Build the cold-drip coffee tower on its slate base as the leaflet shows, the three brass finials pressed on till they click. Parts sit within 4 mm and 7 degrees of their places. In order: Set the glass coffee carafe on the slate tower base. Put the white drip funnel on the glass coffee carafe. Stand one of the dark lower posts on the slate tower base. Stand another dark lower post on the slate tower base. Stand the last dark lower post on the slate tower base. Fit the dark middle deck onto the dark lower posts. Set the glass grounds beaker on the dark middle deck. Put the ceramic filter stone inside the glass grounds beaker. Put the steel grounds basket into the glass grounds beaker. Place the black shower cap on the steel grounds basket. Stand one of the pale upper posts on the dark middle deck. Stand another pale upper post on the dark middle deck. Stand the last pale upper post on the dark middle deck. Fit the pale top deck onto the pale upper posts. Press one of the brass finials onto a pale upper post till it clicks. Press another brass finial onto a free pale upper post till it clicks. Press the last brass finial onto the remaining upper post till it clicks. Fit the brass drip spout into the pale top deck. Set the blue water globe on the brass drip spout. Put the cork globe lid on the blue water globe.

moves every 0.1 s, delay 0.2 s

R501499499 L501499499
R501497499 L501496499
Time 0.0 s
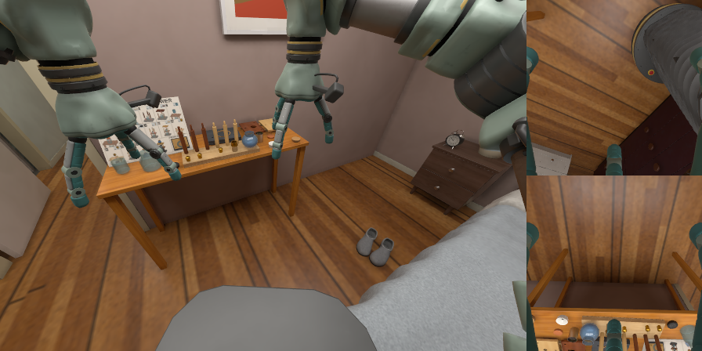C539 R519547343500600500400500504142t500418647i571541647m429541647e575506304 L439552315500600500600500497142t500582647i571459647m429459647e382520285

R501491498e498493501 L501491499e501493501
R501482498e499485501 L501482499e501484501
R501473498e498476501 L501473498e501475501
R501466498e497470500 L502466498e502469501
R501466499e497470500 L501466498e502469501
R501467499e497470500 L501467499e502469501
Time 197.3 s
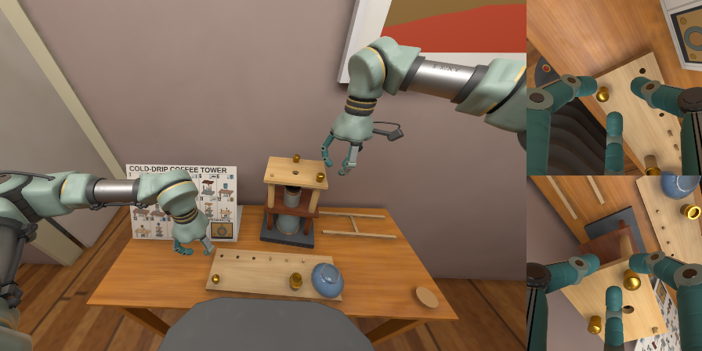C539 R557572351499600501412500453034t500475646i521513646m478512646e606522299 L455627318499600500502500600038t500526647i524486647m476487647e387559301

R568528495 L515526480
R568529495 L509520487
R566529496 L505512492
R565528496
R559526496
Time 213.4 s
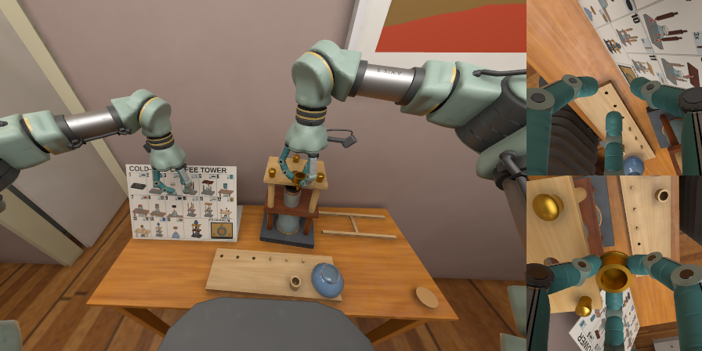C539 R526571342499600500428499431028t500478646i519511645m481511645e589522308 L435595353501600499502501600036t500526646i523487647m478487647e388537300

R504505540
R504508527
R503507515
hold
hold
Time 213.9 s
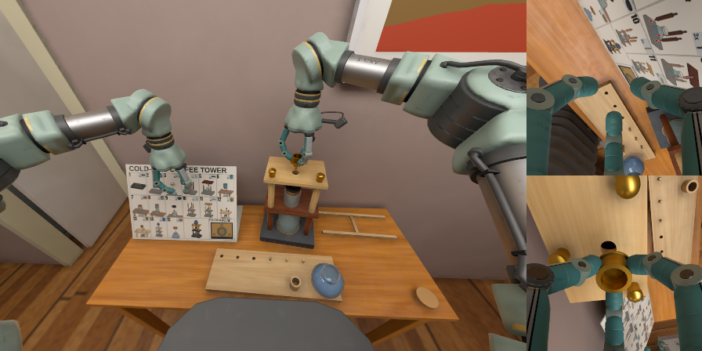C539 R527571360499600500427499431028t500478646i519511645m481511645e578521311 L435595353501600499503501600036t500526646i523487647m478487647e388537299

hold
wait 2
R501500498500500498500
R501502498500500497500
R501504498500500497500
R501506498500500498500
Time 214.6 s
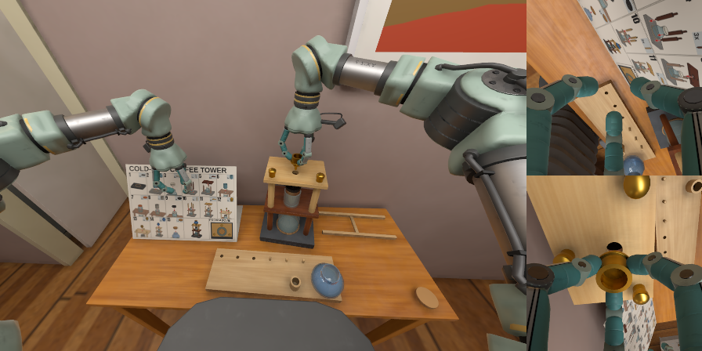C539 R527572360500600500428500431028t500478646i519511645m481511645e577521311 L435595353501600499502501600036t500526646i523487647m478487647e388537299

R501507498
R501507498
R501506498
R501506498
R501506498
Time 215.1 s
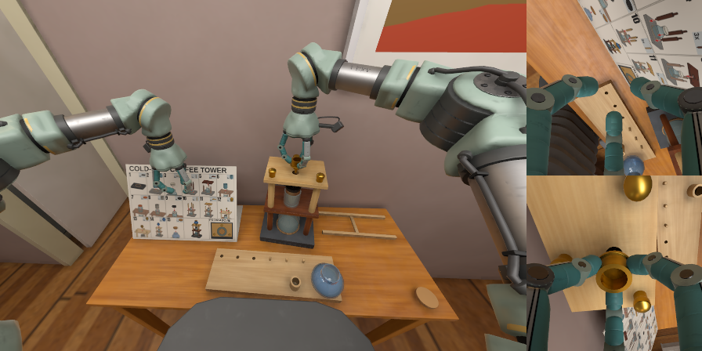C539 R527575360502600500428502431028t500478646i519511645m481511645e577522312 L435595353501600499503501600036t500526646i523487647m478487647e388537299

R501506499
R501506499
R501506499
R501507498
R501507498
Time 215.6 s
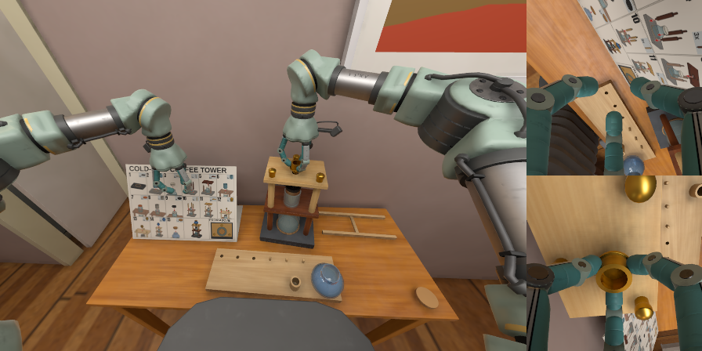C539 R527578360502600500428502431028t500478646i519511645m481511645e578524312 L435595353501600499503501600036t500526646i523487647m478487647e388537299

R501506498
R501506498
R501506498
R501506499
R502505499
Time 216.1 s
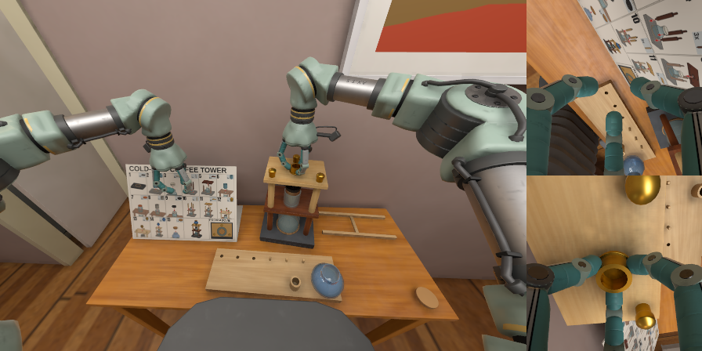C539 R527581360502600500428502431028t500478646i519511645m481511645e578526313 L435595353501600499503501600036t500526646i523487647m478487647e388537299

hold
R501498498
R501498499
hold
hold
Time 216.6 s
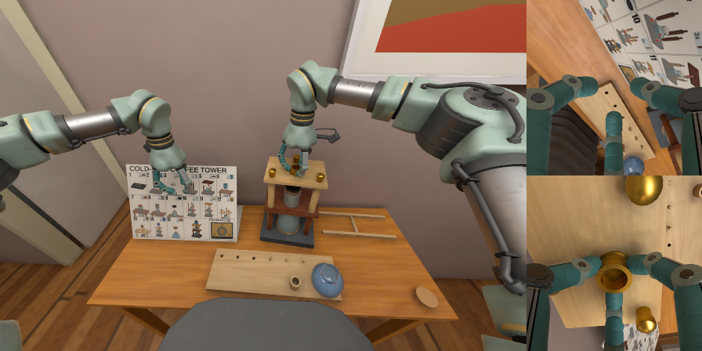C539 R527582360502600500428502431027t500478645i519511645m481511645e579527313 L435595353501600499502501600036t500526646i523487647m478487647e388537300

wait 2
Rt500507497i490494495m510494496
Rt500502499i497498499m503498499
R502498498t500499500i501500500m499500500
Rt500498500i502501500m498501500
R502495498t500497500i503502500m497502500
R501489498t500496500i504503500m496502500
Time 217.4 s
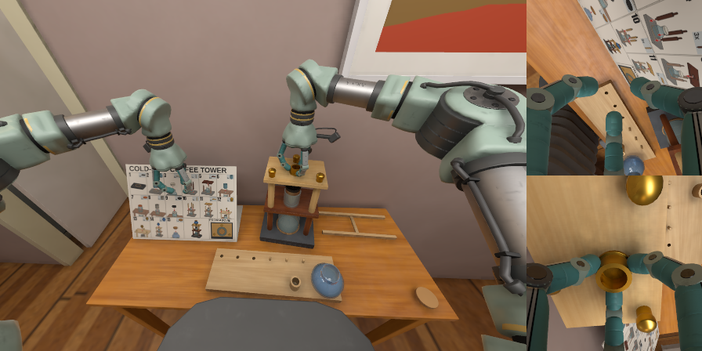C539 R527581360502600500428502431031t500476646i521511646m480511646e579526313 L435595353501600499503501600036t500526646i523487647m478487647e388537299

R501480496t500495500i504503500m495503500
R501473487t500496501i504502501m496502501
R501471475t500494501i505503501m495503501
R500478458t500489501i510506501m490506501
R499489445t500490500
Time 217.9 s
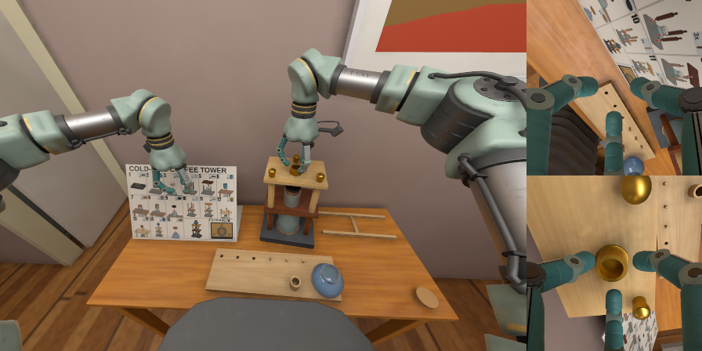C539 R527574357502600500428502431045t500469647i526515646m474515646e579522311 L435595353501600499503501600036t500526646i523487647m478487647e388537299

R499504437
R503518436
R510532441499500501500
R517541448
R523549456
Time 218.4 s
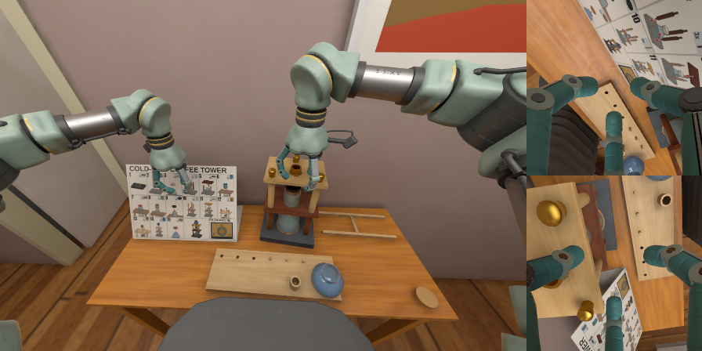C539 R527576335502600501428502431064t500459647i535520647m465520647e591523307 L435595353501600499502501600036t500526646i523487647m478487647e388537300

R527552461
R528554465499500501500
R529555466
R529555468500500501500
R529556468
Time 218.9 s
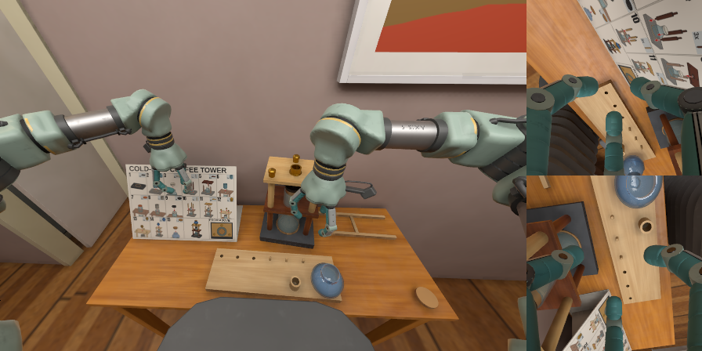C539 R536595320501600500428501431064t500459647i535520647m465520647e603534305 L435595353501600499503501600036t500526646i523487647m478487647e388537300

R527554470
R524552473
R519545478
R514538483
R510527488
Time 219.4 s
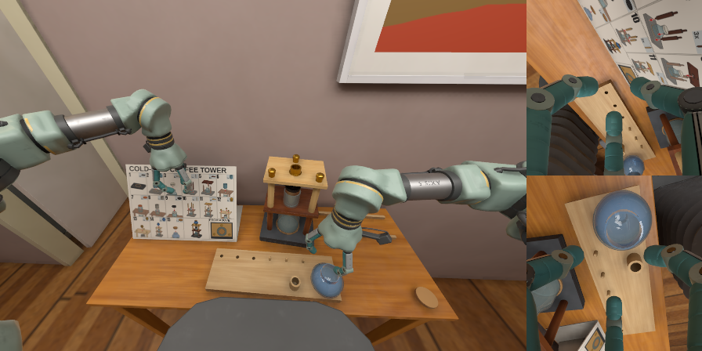C539 R547618309500600500428500431064t500459647i535520647m465520647e615550300 L435595353501600499502501600036t500526646i523487647m478487647e388537300

R506518492
hold
hold
hold
R500500499
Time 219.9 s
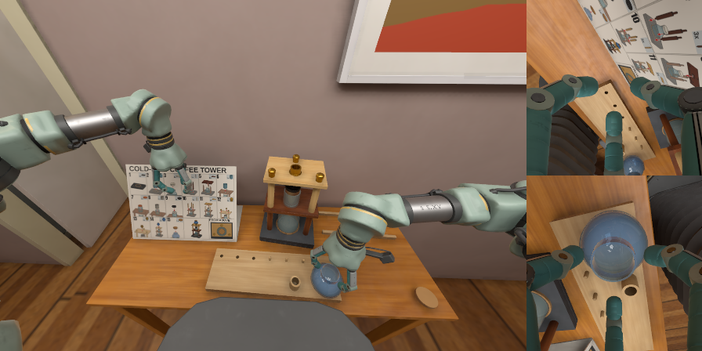C539 R550627305500600500428500431064t500459647i535520647m465520647e619558296 L435595353500600499502501600036t500526646i523487647m478487647e388537300

R500505499
R500511500499500501500
R500516500
R500518500
R500516499
R500511499t500504500i496498500m504498500
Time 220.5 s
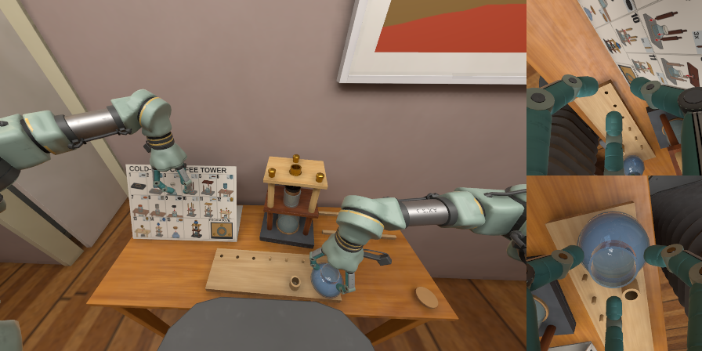C539 R550632305500600499428499431064t500459647i535520647m465520647e619561296 L435595353500600499503501600036t500526646i523487647m478487647e388537300

R500506499t500512500i490494500m510494500
R500503499t500503500i498499500m502499500
Rt500507498i491495497m509495497
Rt500514495i481489492m518490493
Rm519489493
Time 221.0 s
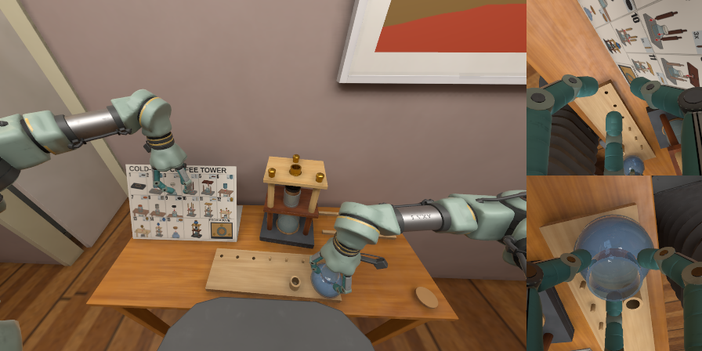C539 R550635305499600499428499431052t500466647i529517647m471517647e619563296 L435595353500600499503501600036t500526646i523487647m478487647e388537300

Rt500510497i485491495m515492495
Rt500511497i485491495m515492495
Rt500512496i484490494m517491494
Rt500513496i483489493
Ri482489493m519490493
R501495499t500514495i480488492m520489492
R501488499t500515495i479488491m521488491
R499475501t500516494i478487490
R496460504t500517494m523488490
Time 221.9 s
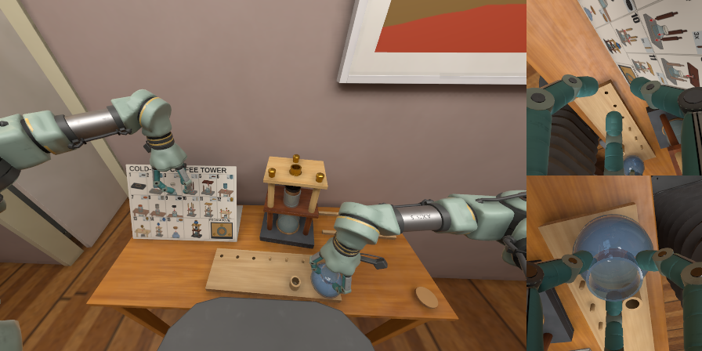C539 R550635305499600499428499431046t500469646i527516646m473515646e619563296 L435595353501600499502501600036t500526646i523487647m478487647e388538300

R491447509t500518493i477486489m524487489
R486439514t500519493i476486488
R482436519i475485487m525486487
R480435521t500520492i474484487m526485487
R479435523
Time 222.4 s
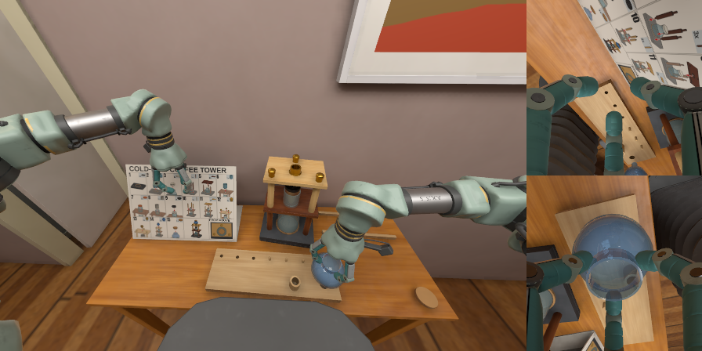C539 R547618308499600499428499431045t500469646i526516646m473515646e616551299 L435595353500600499503501600036t500526646i523487647m478487647e388537300

R479435523
R480435524
R480435524
R481435525
R482435526
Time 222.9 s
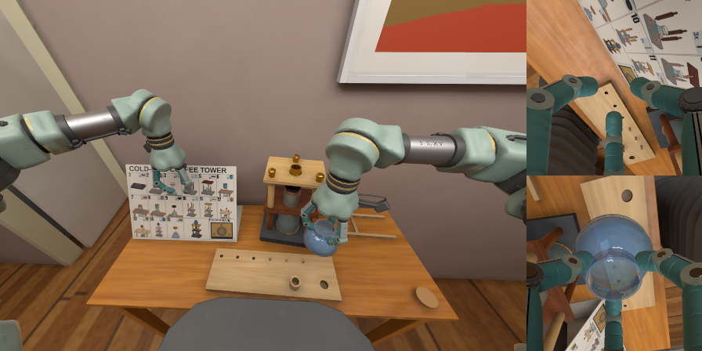C539 R540594317500600499428499431045t500469646i526516646m473515646e609538302 L435595353500600499503501600036t500526646i523487647m478487647e388537300

R483436528
R484439532
R485443538
R487449545
R489459552
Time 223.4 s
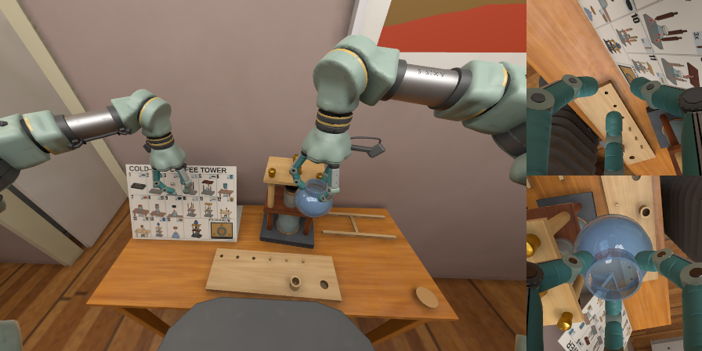C539 R532567330500600499428499431045t500469646i526516646m473515646e594517303 L435595353500600499503501600036t500526646i523487647m478487647e388537300

R492469557
R494480555
R497490549
R498497538
R500502526
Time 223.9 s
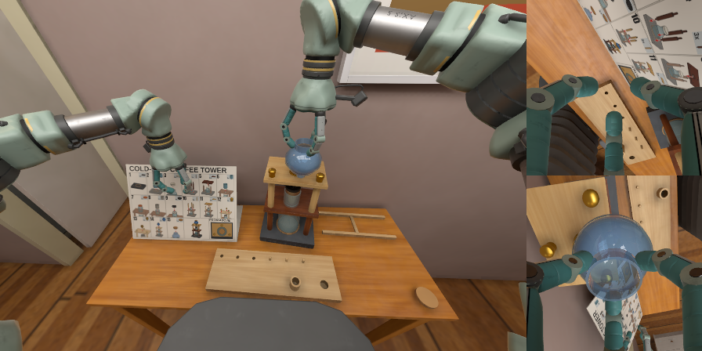C539 R527553351500600498428498431045t500469646i526516646m473515646e576509305 L435595353501600499503501600036t500526646i523487647m478487647e388537300

R501502515
hold
hold
R501499498500500500500
R501499498
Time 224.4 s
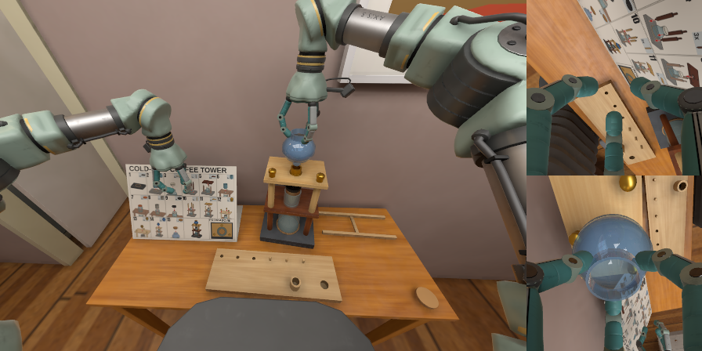C539 R526553361500600499428499431045t500469646i526516646m473515646e570510307 L435595353501600499503501600036t500526646i523487647m478487647e388537299

hold
hold
hold
R502501497500500501500
R503503497499500502500
R503505497
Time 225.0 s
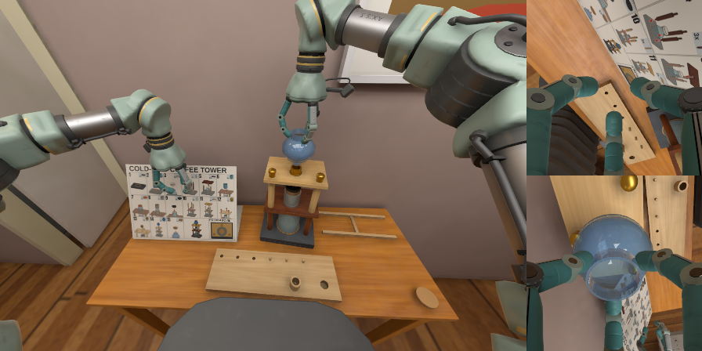C539 R526553361500600499428499431045t500469646i526516646m473515646e570510307 L435595353501600499502501600036t500526646i523487647m478487647e388537299

R503506498
R501506498
R501506498
R501506497
R501506498
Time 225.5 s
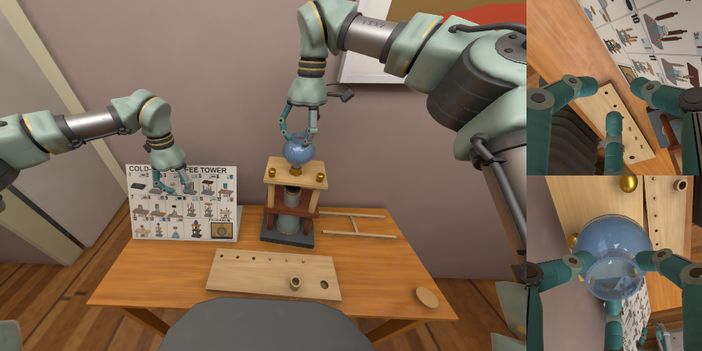C539 R527556361498600498428497431045t500469646i526516646m473515646e572512308 L435595353501600499503501600036t500526646i523487647m478487647e388537299

R501506498
R501506498
R501507498
R501507498
R501506498
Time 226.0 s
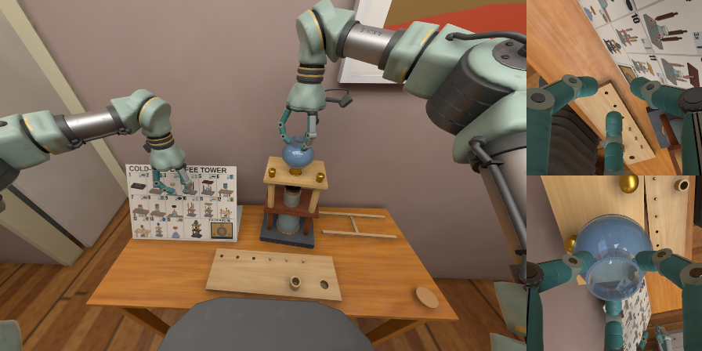C539 R527559360498600498428497431045t500469646i526516646m473515646e573514309 L435595353501600499503501600036t500526646i523487647m478487647e388537299

R501499498
hold
hold
hold
hold
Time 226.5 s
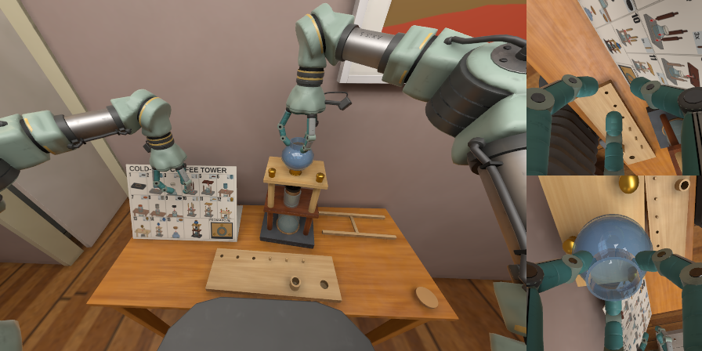C539 R527560361498600498428497431045t500469646i526516646m473515646e574515309 L435595353501600499502501600036t500526646i523487647m478487647e388537300

hold
Rt500519493i476486488m524487489
R502499499t500509497i489493496m511494496
R502498499t500499500i501500500m499500500
Rt500498500i502501500m499501500
R501496498t500497500i502501500m498501500
R501491498t500497500i503502500m497502500
R502483497t500495500i505503500m495503500
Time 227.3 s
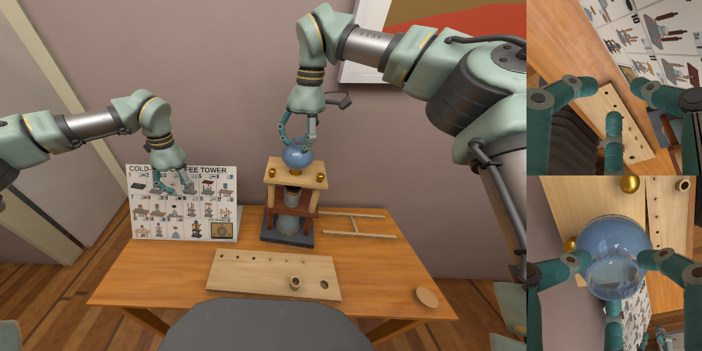C539 R527560361498600498428497431051t500466646i528517646m471516646e573514309 L435595353501600499503501600036t500526646i523487647m478487647e388537299

R508476492m496503500
R517473484t500498500i502501500m498502500
R530477473t500495500i505502500m496503500
R542486463
R550502458
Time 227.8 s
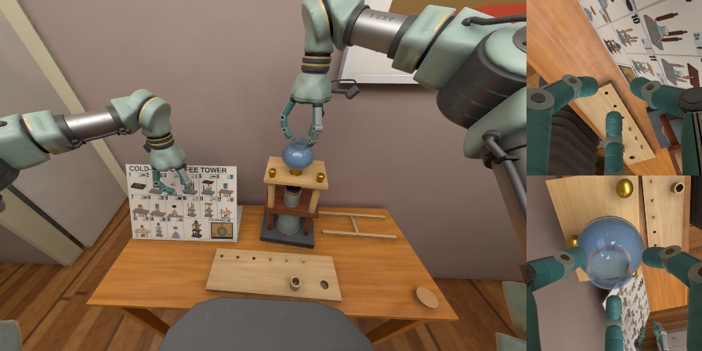C539 R530552358498600498428497431061t500462646i533519646m467519646e574511307 L435595353501600499503501600036t500526646i523487647m478487647e389537299

R553517459
R552532462
R550542466
R548548469
R547551470
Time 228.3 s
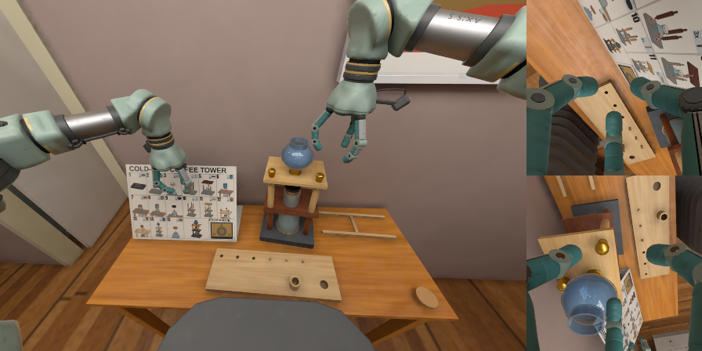C539 R549557343498600498428497431069t500457646i537521646m463521646e598511298 L435595353501600499503501600036t500526646i523487647m478487647e388537300

R547551471500500499500
R547552471
R546552472
R546553472
R545553472
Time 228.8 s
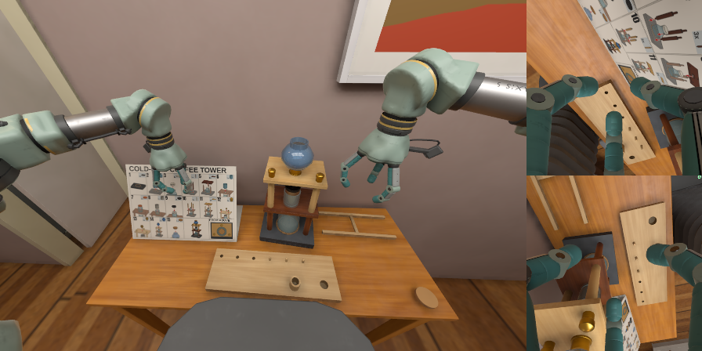C539 R570580331499600498428498431069t500457646i537521646m463521646e623529285 L435595353501600499502501600036t500526646i523487647m478487647e388537300

R545553473501500500500
R545553473
R545553473
R546553472500501499500
R546553472
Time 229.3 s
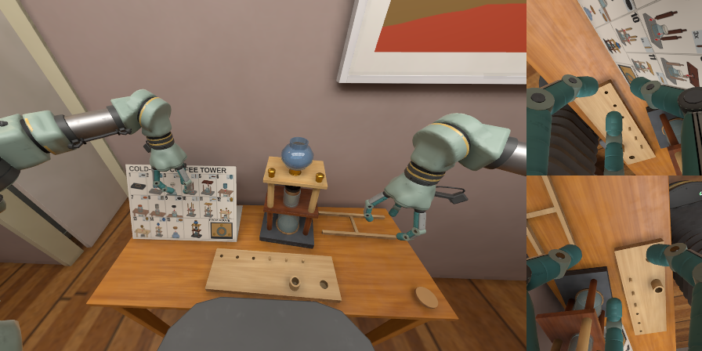C539 R588602321498600499428498431069t500457646i537521646m463521646e638543269 L435595353500600499503501600036t500526646i523487647m478487647e388538300

R545552471
R545552472501500499500
R545552471
R545552472
R544552472
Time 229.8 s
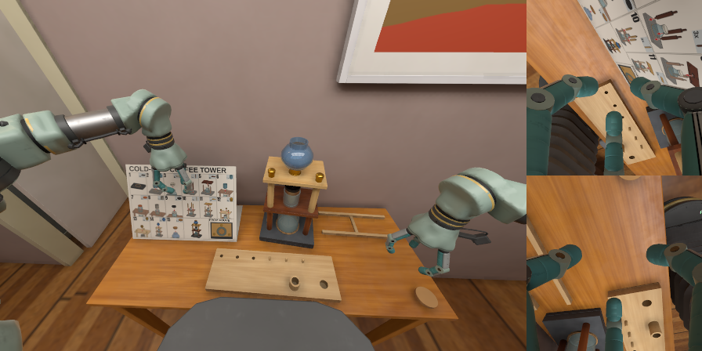C539 R605622311499600499427499431069t500457646i537521646m463521646e644552255 L435595353500600499502501600036t500526646i523487647m478487647e388538300

R542551473
R536547476
R530541480
R521531486
R514522491
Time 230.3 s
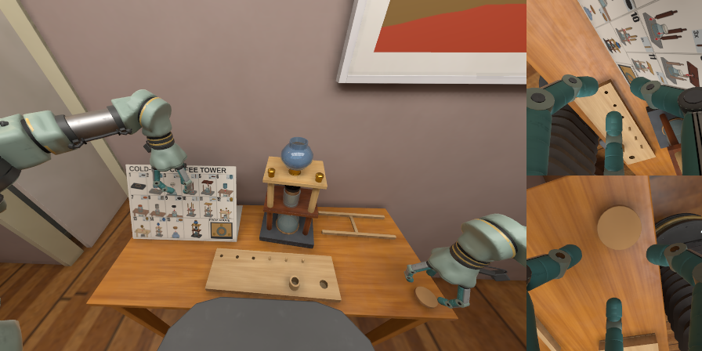C539 R622643301499600499427499431069t500457646i537521646m463521646e647559240 L435595353500600499502501600036t500526646i523487647m478487647e388538300

R507512495
R503505497
hold
hold
hold
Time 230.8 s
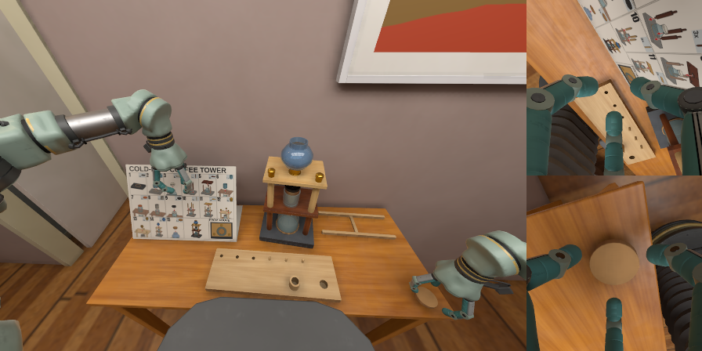C539 R628651298499600500427499431069t500457646i537521646m463521646e647560238 L435595353500600499502501600036t500526646i523487647m478487647e388538300

R497506500
R496514500500499499500
R496518500
R498516500t500503500i497498500m503498500
R499510500t500511500i490494500m510494500
Ri490494500
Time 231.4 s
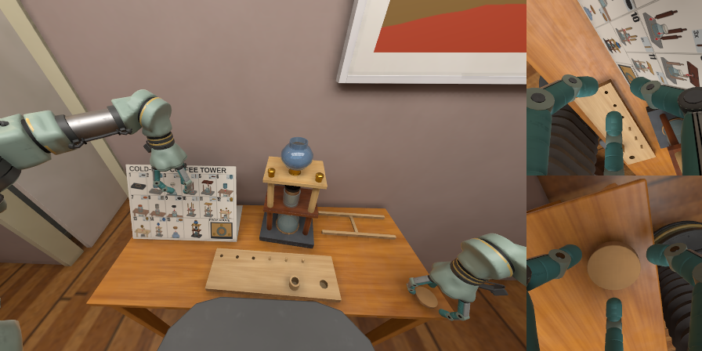C539 R627655298500600499428500431069t500457646i537521646m463521646e647561241 L435595353500600499503501600036t500526646i523487647m478487647e388538300

R499501499t500501500i497499500m502499500
Rt500504499i493497498m506497498
Rt500509498i488494496m512494496
Rt500511497i486492495m514492495
Rm513493496
hold
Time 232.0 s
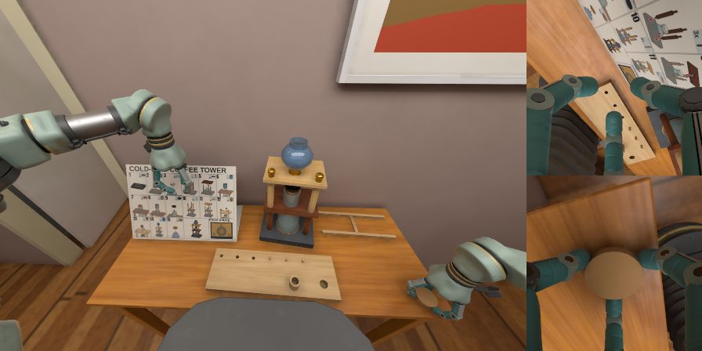C539 R627658298500600500428500431050t500467646i529517646m471516646e647562241 L435595353500600499502501600036t500526646i523487647m478487647e388538300

hold
hold
hold
R498498499
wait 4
R497494500
R495484502
R488470506
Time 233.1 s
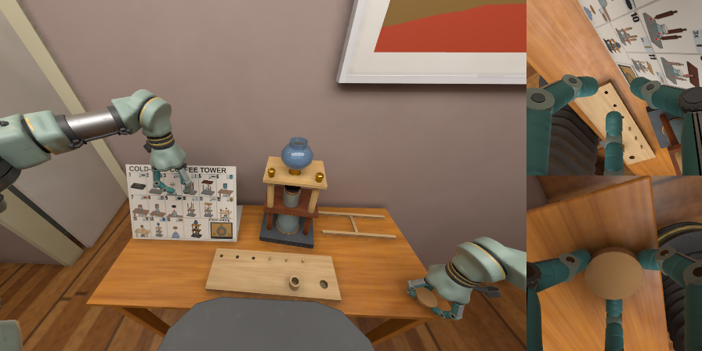C539 R626658298500600500428500431050t500467646i529516646m471516646e647562241 L435595353500600499503501600036t500526646i523487647m478487647e388538300

R480456512
R470448517
R463444522
R458444524
R457444526
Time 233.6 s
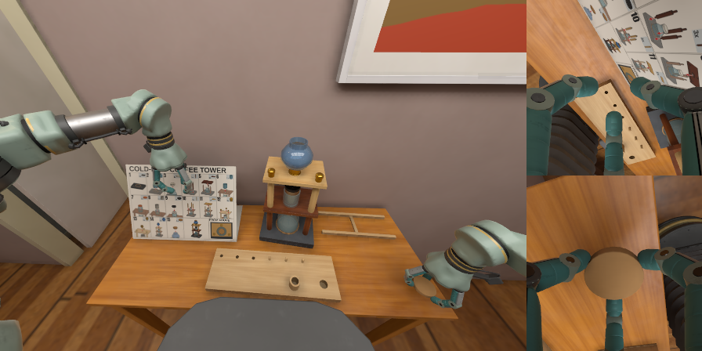C539 R620644302500600500428500431050t500467646i529516646m471516646e647560242 L435595353500600499502501600036t500526646i523487647m478487647e388538300

R456445526
R456445526
R456446525
R456446525
R456446525
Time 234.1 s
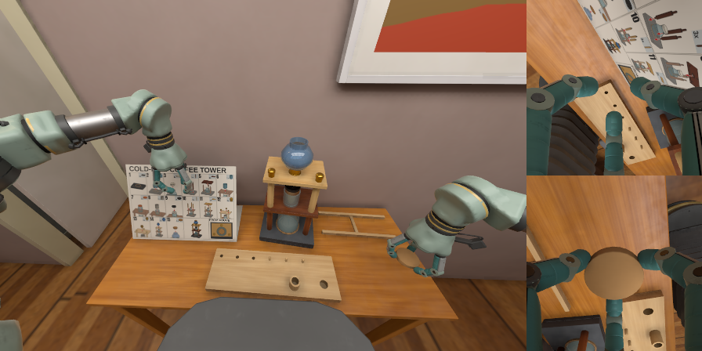C539 R601620314501600500428500431050t500467646i529516646m471516646e643554258 L435595353500600499503501600036t500526646i523487647m478487647e388538300

R456445525
R456445525
R456445525
R456446525
R456446525
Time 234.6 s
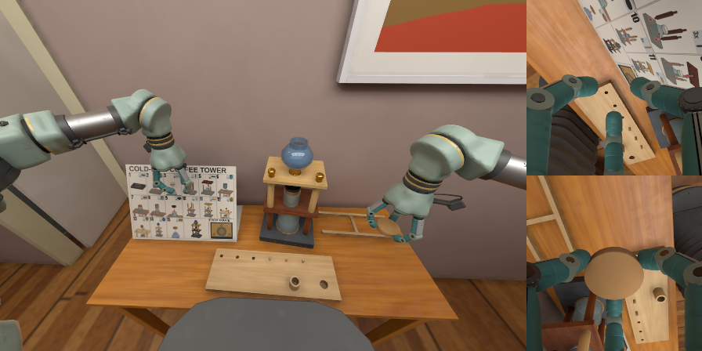C539 R585600323501600500428500431050t500467646i529516646m472516646e636546273 L435595353500600499503501600036t500526646i523487647m478487647e388538300

R456446525
R456445525
R456446525
R455446525
R455447525
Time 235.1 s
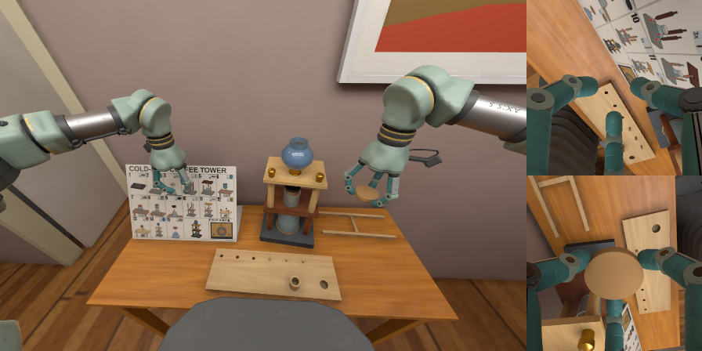C539 R565576335501600499428500431050t500467646i529516646m472516646e619530291 L435595353500600499503501600036t500526646i523487647m478487647e388537300

R455447525
R455449526
R454452528
R453461530
R452472532
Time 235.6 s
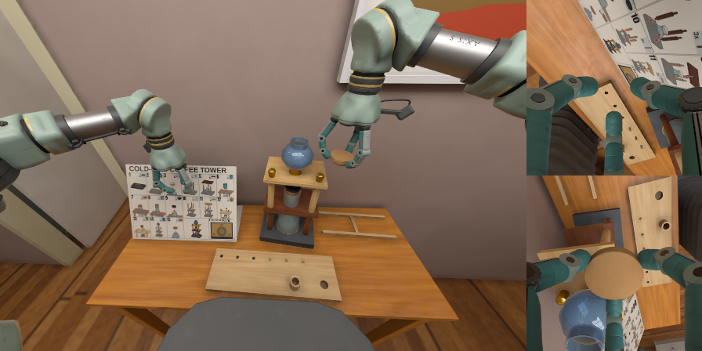C539 R547556346501600499428500431050t500467646i529516646m472516646e597515300 L435595353500600499503501600036t500526646i523487647m478487647e388537300

R455486532
R460498529
R470505523
R480507515
R489505508
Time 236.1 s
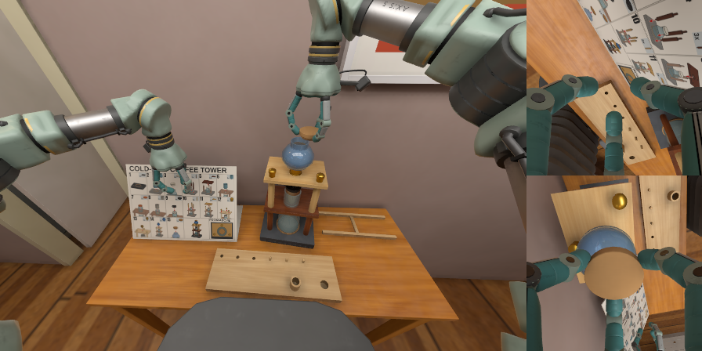C539 R529550358501600499428500431050t500467646i529516646m472516646e573510307 L435595353501600499503501600036t500526646i523487647m478487647e389537299

hold
R499500500
hold
hold
hold
